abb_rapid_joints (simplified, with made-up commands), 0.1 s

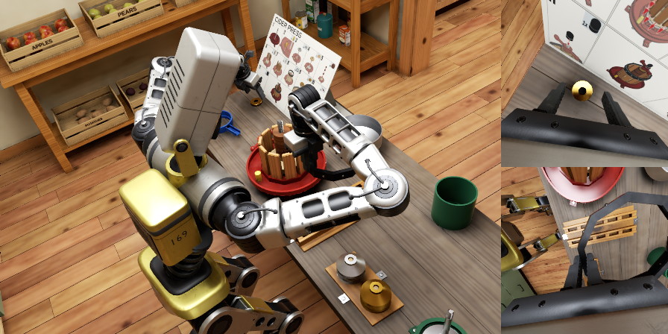R joints 105 40 -75 122 -67 104 5, 315 -124 255, -1 0 -100, 99 -16 -1, 10. L joints 98 56 -121 62 -79 51 15, 573 484 51, 33 6 -94, 18 -98 0, 68. Torso joints 349. Base. Camera -253 -817 1139, 36 63 -69, 78 -61 -16
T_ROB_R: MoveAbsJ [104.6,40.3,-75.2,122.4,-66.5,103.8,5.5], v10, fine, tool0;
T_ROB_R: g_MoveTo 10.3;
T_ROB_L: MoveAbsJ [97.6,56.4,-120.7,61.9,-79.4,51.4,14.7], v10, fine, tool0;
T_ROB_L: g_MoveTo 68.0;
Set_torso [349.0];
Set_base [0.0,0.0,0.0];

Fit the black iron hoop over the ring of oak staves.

T_ROB_R: MoveAbsJ [106.4,29.4,-75.5,117.0,-66.4,102.6,11.1], v500, fine, tool0;
T_ROB_R: g_MoveTo 0.0;
T_ROB_L: MoveAbsJ [97.6,56.4,-120.7,62.0,-79.4,51.4,14.6], v10, fine, tool0;
Set_base [-0.1,0.0,0.0];
